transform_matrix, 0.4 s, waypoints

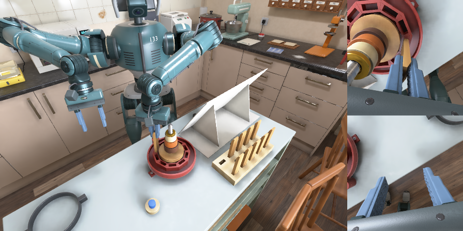R 484 -198 203, 30 6 -95, 18 -98 0, 55. L 510 9 144, -1 -1 -100, -41 -91 1, 9. Base. Camera 996 3 617, -77 13 -63, 18 98 -2
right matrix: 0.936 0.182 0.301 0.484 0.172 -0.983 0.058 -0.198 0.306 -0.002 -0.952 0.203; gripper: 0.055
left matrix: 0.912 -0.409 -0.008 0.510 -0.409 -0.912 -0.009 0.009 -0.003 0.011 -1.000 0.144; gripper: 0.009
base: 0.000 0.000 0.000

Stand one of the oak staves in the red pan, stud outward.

left matrix: 0.912 -0.410 -0.007 0.509 -0.410 -0.912 -0.008 0.009 -0.003 0.010 -1.000 0.136; gripper: 0.000
